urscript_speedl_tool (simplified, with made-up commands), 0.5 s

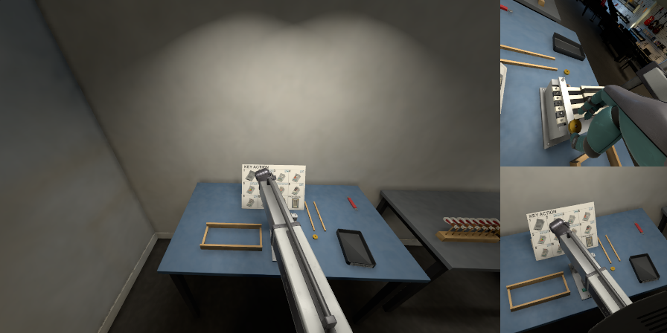R 145 741 651, -5 100 6, 68 7 -73, 36, tips 15 22 122, 24 73 123, 6 73 123, -9 32 78, -18 32 70. Base. Camera 872, 0 56 83, 100 0 0

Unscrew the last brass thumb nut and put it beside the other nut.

speedl(in_tool([-0.001, 0.003, 0.030, 0.01, 0.00, 0.05]), a=5)
rq_move(157)
set_thumb([0.000, 0.000, 0.000])
set_index([0.000, 0.000, 0.000])
set_middle([0.000, 0.000, 0.000])
set_ring([0.000, 0.000, 0.000])
set_little([0.000, 0.000, 0.000])
set_base([0.000, 0.000, 0.000])
